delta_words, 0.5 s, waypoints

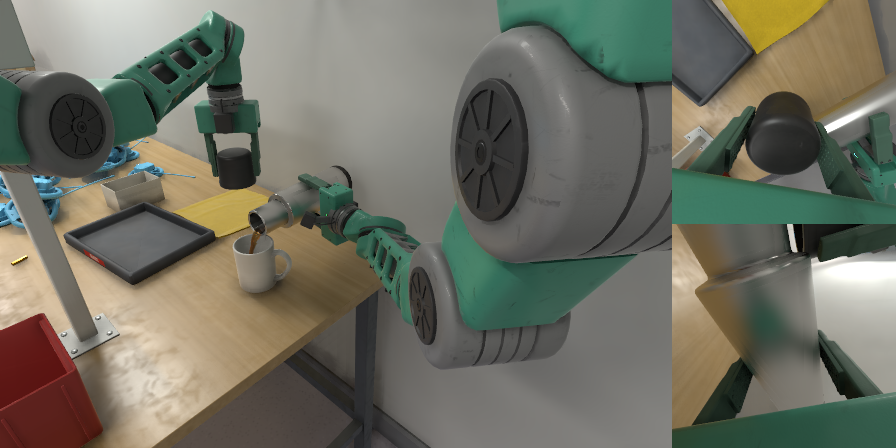R -73 368 783, -61 0 79, -1 -100 -1, 74. L -208 299 754, 0 100 0, 100 0 0, 72. Camera 504, -1 49 87, 100 2 0

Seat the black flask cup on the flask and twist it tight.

R up 1 away 1 tipaway 0 close 10 L right 0 close 9
